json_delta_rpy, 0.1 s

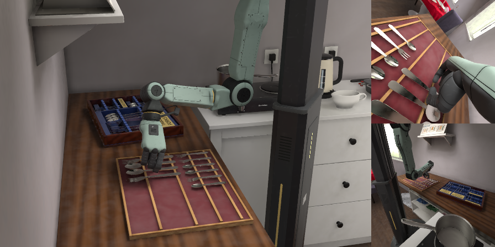R 263 400 51, 18 6 -98, -65 76 -8, 6, tips 22 39 129, 24 75 130, 8 53 90, -13 49 79. Base. Camera -509 1581 813, 44 -81 -39, -88 -48 0

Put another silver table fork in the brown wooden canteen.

{"arm": {"position": {"x": -0.2, "y": 0.2, "z": -2.7}}}
